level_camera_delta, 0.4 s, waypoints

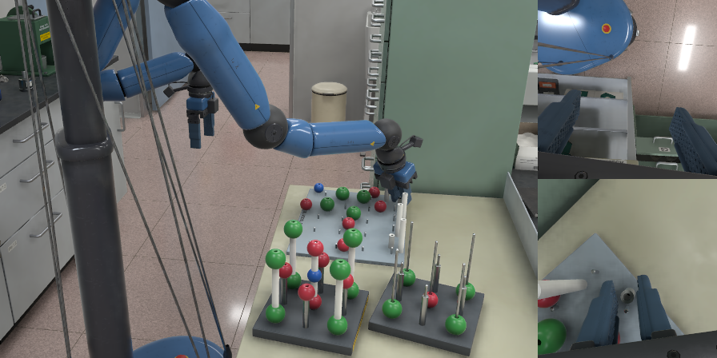R 345 715 1491, 30 90 32, 73 0 -69, 23. L -186 613 1666, 0 100 0, 27 0 96, 94. Base. Camera 761, 0 41 91, 100 0 0

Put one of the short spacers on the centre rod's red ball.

R499500500500500500486 L500500500 B500500500
